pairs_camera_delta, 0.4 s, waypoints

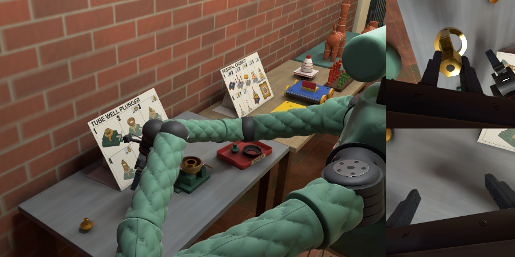R -203 179 1499, -35 81 47, 8 -48 87, 104. L -118 179 1270, -29 76 58, -53 -64 57, 29. Camera 1008, 2 -88 -48

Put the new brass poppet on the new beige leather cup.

R: position x=-127 y=+56 z=-87 rotation rx=+0.1 ry=-7.8 rz=-3.3 | L: position x=+0 y=-1 z=-1 rotation rx=+0.1 ry=+0.0 rz=+0.1 grip=-29
